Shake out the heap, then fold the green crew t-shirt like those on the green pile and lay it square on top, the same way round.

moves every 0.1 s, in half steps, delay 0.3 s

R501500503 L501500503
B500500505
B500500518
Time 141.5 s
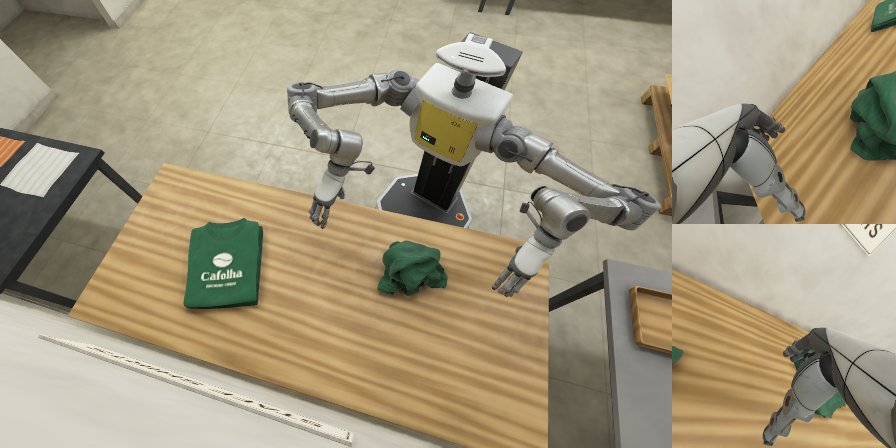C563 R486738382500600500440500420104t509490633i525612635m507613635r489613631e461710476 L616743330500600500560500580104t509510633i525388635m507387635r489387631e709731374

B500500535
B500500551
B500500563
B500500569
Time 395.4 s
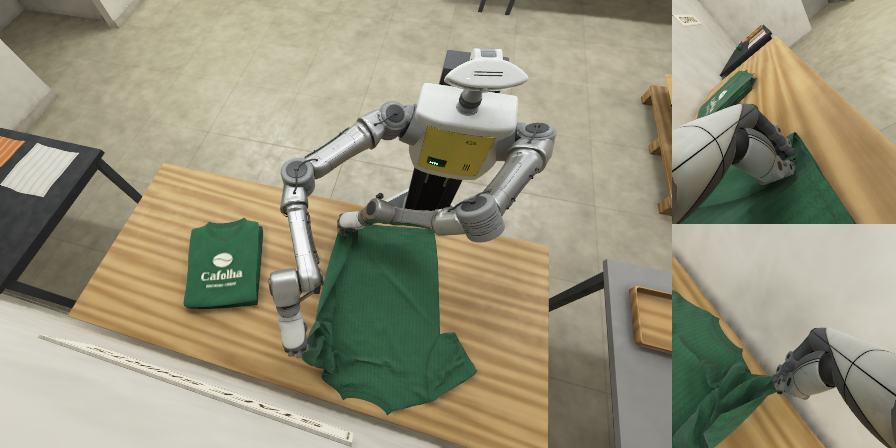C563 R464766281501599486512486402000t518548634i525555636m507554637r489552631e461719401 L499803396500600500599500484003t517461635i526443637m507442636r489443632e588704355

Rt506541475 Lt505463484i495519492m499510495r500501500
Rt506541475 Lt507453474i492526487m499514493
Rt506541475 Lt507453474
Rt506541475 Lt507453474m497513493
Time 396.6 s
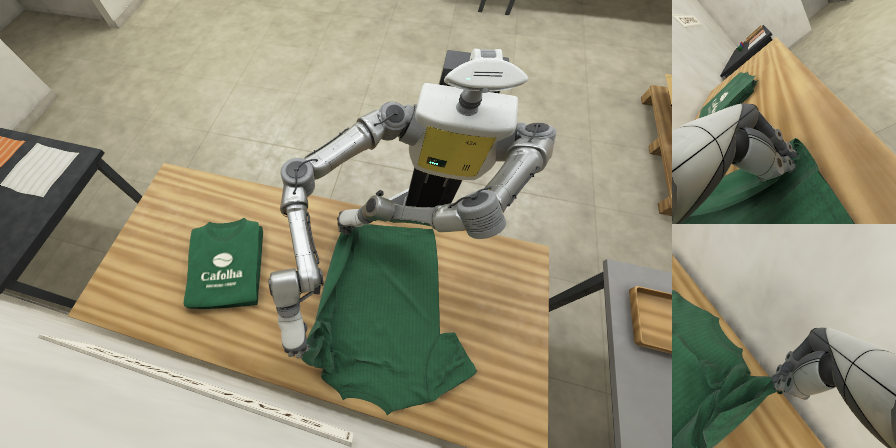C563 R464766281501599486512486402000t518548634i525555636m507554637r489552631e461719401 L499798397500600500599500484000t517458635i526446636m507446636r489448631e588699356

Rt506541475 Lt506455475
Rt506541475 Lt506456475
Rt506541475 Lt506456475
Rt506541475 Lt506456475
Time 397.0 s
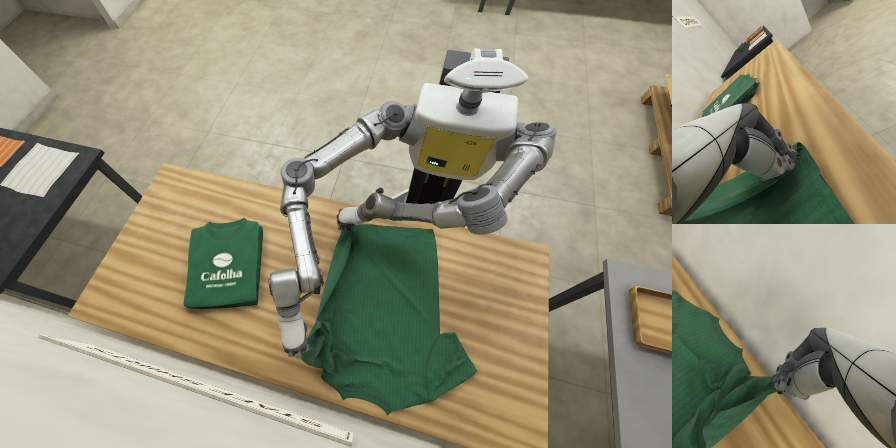C563 R464766281501599486512486402000t518548634i525555636m507554637r489552631e461719401 L499797397500600500599500484000t517458635i526446636m507446636r489448631e588697357

Rt506541475 Lt506456475
Rt506541475 Lt506456475
Rt506541475 Lt506456475
Rt506541475 Lt506456475e506518490
Rt506541475 Lt506456475e516542476
Rt506541475 Lt506456475e523558468
Rt506541475 Lt506456475e526572467
Rt506541475 Lt506456475e527582470
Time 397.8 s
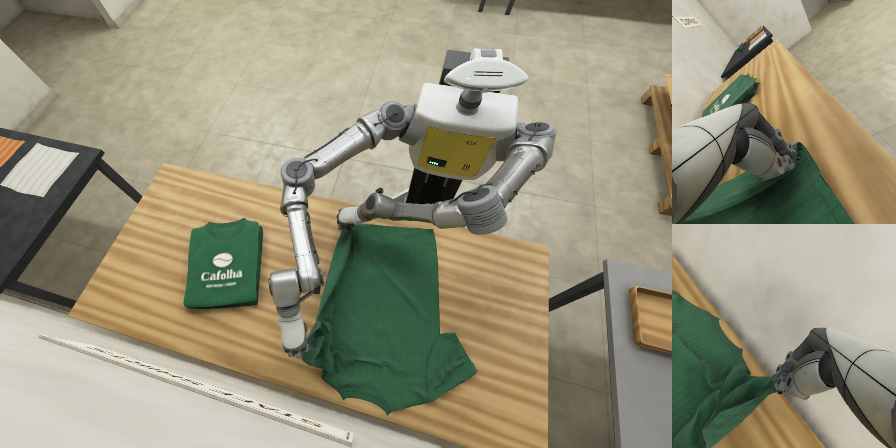C563 R464766281501599486512486402000t518548634i525555636m507554637r489552631e461719401 L499796398500600500599500484000t517458635i526446636m507446636r489448631e589701355

Rt506541475 Lt506456475e528590472
Rt506541475 Lt506455475e522594481
R501498503t506541475e504496500 L497498503t506455475e516582493
R495504502t506541475e503498499 L477492510t506455475e490536509
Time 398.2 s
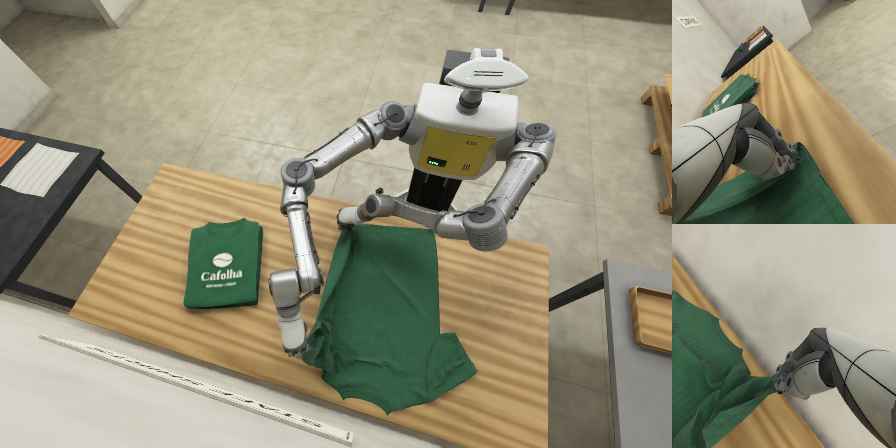C563 R464766281501599486512486402000t518548634i525555636m507554637r489552631e461719401 L499797398500600500599500484000t517458635i526446636m507446636r489448631e594717349

R487502501t506541475 L453482516499496502500t506455475e465496525
R483510504501500498500t506541475 L443482521t506455475
R480508503499502497500t506541475 L441482520500496500500t506455475
R480508503t506541475 L444492517t506455474e456510537
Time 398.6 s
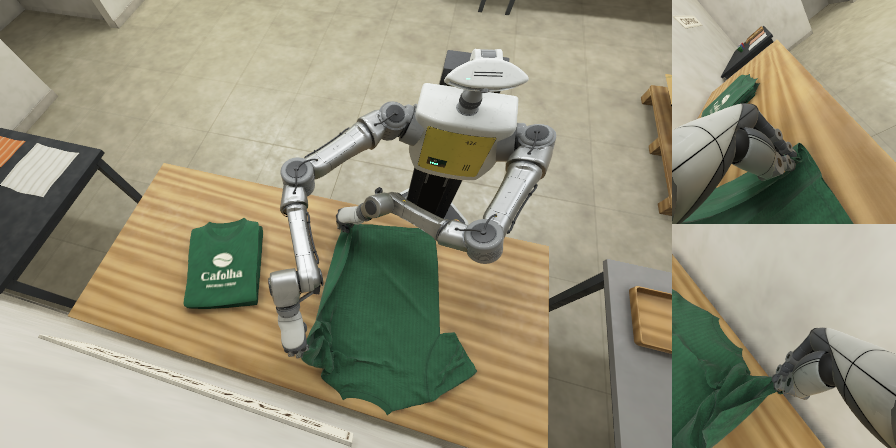C563 R463766281501599486512486402000t518548634i525555636m507554637r489552631e461719401 L496795398500600500599500484000t517458635i526446636m507446636r489449631e593725350

R475512503497504501500t506541475 L447504516499498502500t506455474
R473514504497506501500t506541475 L445512515t506455474
R480510503t506541475 L452508514t506455475e467520537
R514496503t506541475 L483500511t506455475e485500516
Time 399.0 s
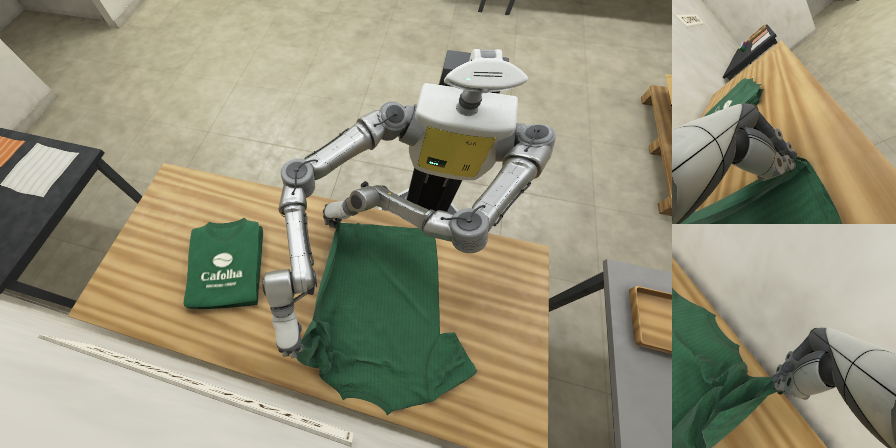C563 R458768282502599486511486402000t518548634i525555636m507554637r489552631e461721401 L483793402501600500599499486000t517458635i526446636m507446636r489448631e584726357

R549484500502498501500t506541475 L516490504t506455474e507470492
R569478499t506541475 L532486500t506455474e515452482
R570476497504496501500t506541475 L535486498t506455474e516454480
R567478498t506541475 L534488500t506455474e518466481
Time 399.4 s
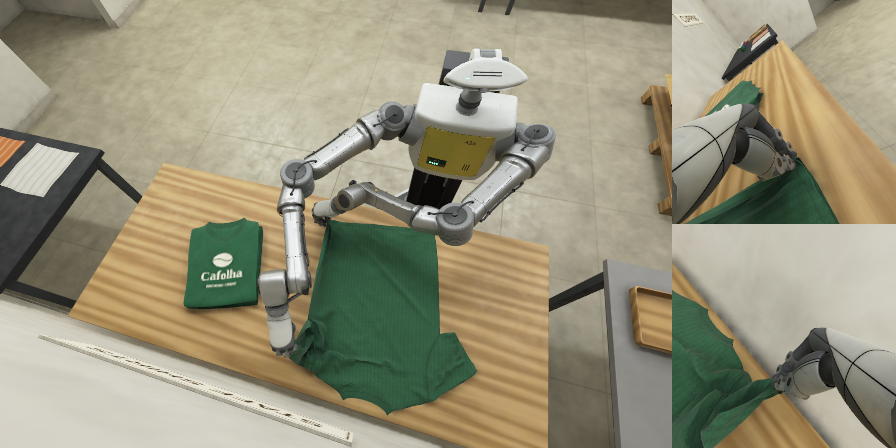C563 R457769282502599485509485402000t518548634i525555636m507554637r489552631e460720402 L476794404500600500599500487000t517458635i526446636m507446636r489448631e580725361

R567480498504496500500t506541475 L532488500t506455475
R567488498504496500500t506541475 L532492501t506455474
R566500500504496501500t506541475 L532502501t506455474
R566506500502494501500t506541475 L530504501t506455474
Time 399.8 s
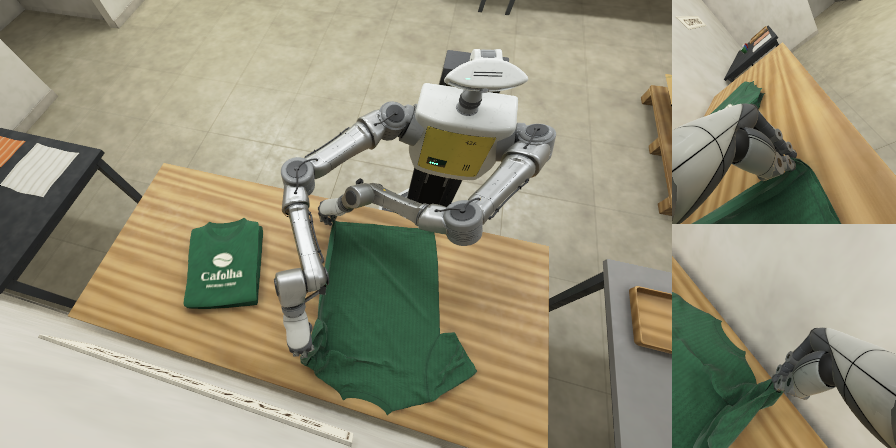C563 R471764281501599487511487401000t518548634i525555636m507554637r489552631e462717400 L483791404499600500599501487000t517458635i526446636m507446635r489449631e584718357

R567506498503494499500t506541475 L530504501t506455474
R569506499503494499500t506541475e516498480 L531504503t506455475
R566506500504496501500t506541475e518494481 L530504501t506455475
R562516500504496501500t506541475 L525508501t506455474
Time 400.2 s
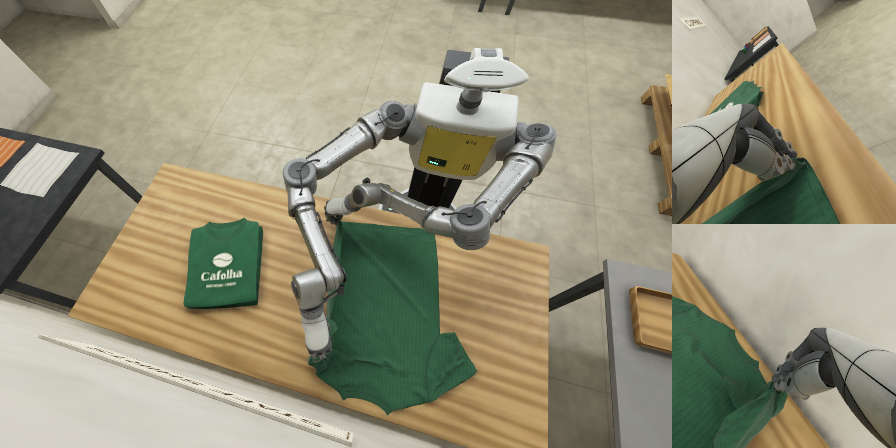C563 R484764281502599490514490402000t518548634i525555636m507554637r489552631e464717397 L489791404499600500599500487000t517458635i526446636m507446635r489449631e587719354

R554528499503494499500t506541475 L521510502t506455474
R549532500503494499500t506541475 L517510500t506455474
R551536502502494501500t506541475 L518514503t506455474
R551536500504496501500t506541475 L519512501t506455475
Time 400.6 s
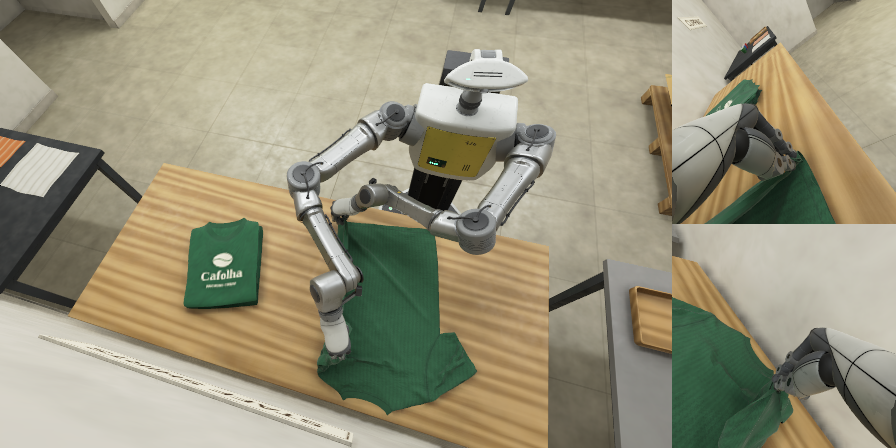C563 R497767280501600492517492402000t518548634i525555636m507554637r489552631e467717394 L494792404499600500599501487000t517458635i526446636m507446636r489449631e591720351

R549536500504496501500t506541475 L517512500t506455475
R540540501502496501500t506541475 L515512501t506455474
R533544502500496500500t506541475 L513512501t506455474
R527546502500496500500t506541475 L511512500t506455474
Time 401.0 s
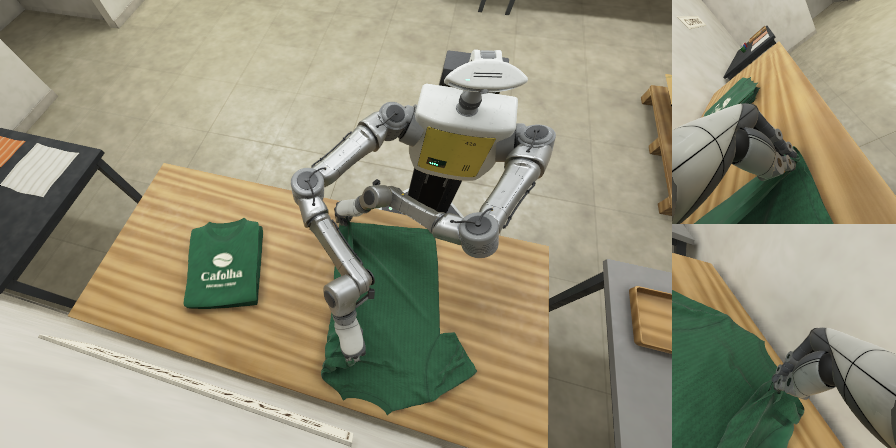C563 R507774280502600495521495402000t518548634i525555636m507554637r489552631e470721390 L497794404500600500599500487000t517458635i526446636m507446636r489449631e593723350

R528546500502496501500t506541475e516520487 L511514500t506455475e505504498
R530546501t506541475e516516487 L513514501t506455475
R525542501502498501500t506541475e514518491 L513512501t506455474
R516528502t506541475e512518492 Lt506455474
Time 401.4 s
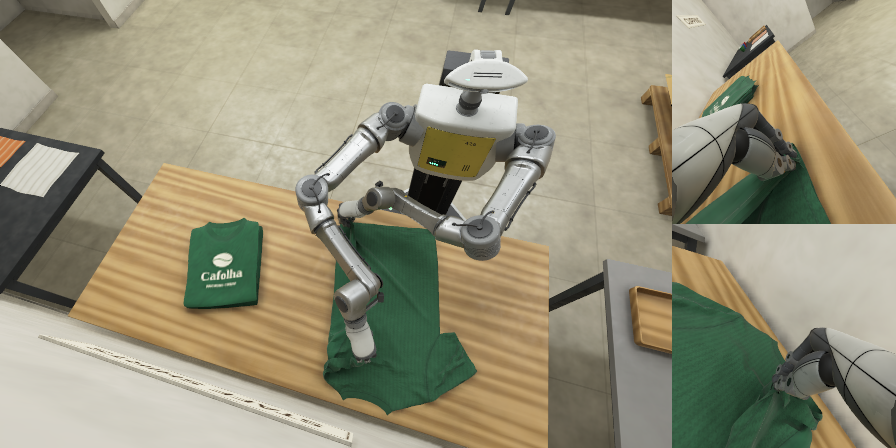C563 R513783280501600496524495403000t518548634i525555636m507555637r489552631e473726388 L499796404500600500599500487000t517458635i526446636m507446636r489449631e594724349

Rt506541475 Lt506455474
Rt506541475 Lt506455475
Rt506541475 Lt506455475
Rt506541475 Lt506455475
